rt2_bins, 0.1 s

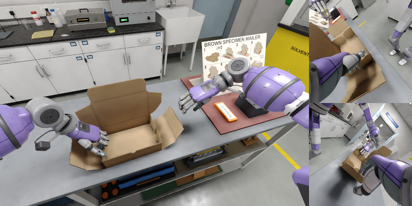R 461 -276 133, 16 25 -95, -7 97 24, 44, tips 15 17 125, 21 76 125, 4 76 125, -12 77 121. L 444 146 65, 0 32 -95, -4 95 32, 0, tips 64 -95 80, 23 -81 105, 5 -84 111, -13 -79 106. Base. Head -17 46. Camera 144 -24 560, 67 -21 -72, -30 -96 0

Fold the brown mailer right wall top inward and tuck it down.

0 128 128 128 128 128 128 139 128 128 128 128 128 128 128 128 128 128 128 128 128 128 128 128 128 128 255 128 128 128 128 128 128 128 128 128 128 128 128 128 128 128 128 128
